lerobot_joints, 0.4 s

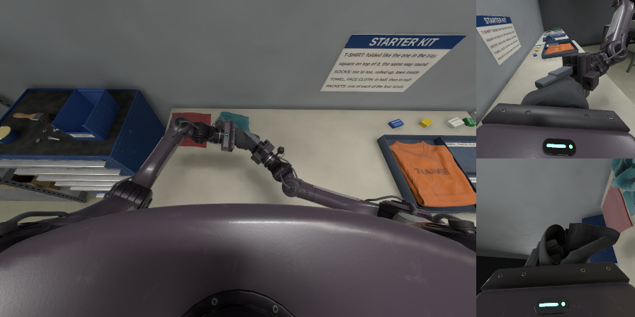R joints 18 40 -73 88 36 27 -36, 501 -32 259, 69 70 19, 1 25 -97, 45. L joints 25 16 -27 71 -71 10 173, 487 -55 257, 0 -97 -24, -97 5 -22, 11. Torso joints 944. Base. Head 0 63. Camera 119 -1 814, 45 0 -89, 0 -100 0
{"right_j1.pos": 17.8, "right_j2.pos": 39.8, "right_j3.pos": -73.3, "right_j4.pos": 88.3, "right_j5.pos": 35.8, "right_j6.pos": 26.5, "right_j7.pos": -36.2, "right_grip.pos": 41, "left_j1.pos": 25.2, "left_j2.pos": 16.1, "left_j3.pos": -27.1, "left_j4.pos": 70.6, "left_j5.pos": -70.9, "left_j6.pos": 10.3, "left_j7.pos": 172.6, "left_grip.pos": 10, "t1.pos": 943.7, "forward.pos": 0.0, "left.pos": 0.0, "turn_left.pos": 0.0, "pan.pos": -0.1, "tilt.pos": 63.0}

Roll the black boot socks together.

{"right_j1.pos": 17.9, "right_j2.pos": 39.7, "right_j3.pos": -73.3, "right_j4.pos": 88.3, "right_j5.pos": 35.7, "right_j6.pos": 26.4, "right_j7.pos": -36.2, "right_grip.pos": 51, "left_j1.pos": 25.1, "left_j2.pos": 16.1, "left_j3.pos": -27.1, "left_j4.pos": 70.7, "left_j5.pos": -70.9, "left_j6.pos": 10.2, "left_j7.pos": 172.6, "left_grip.pos": 10, "t1.pos": 943.7, "forward.pos": 0.0, "left.pos": -0.1, "turn_left.pos": 0.0, "pan.pos": 0.0, "tilt.pos": 63.0}
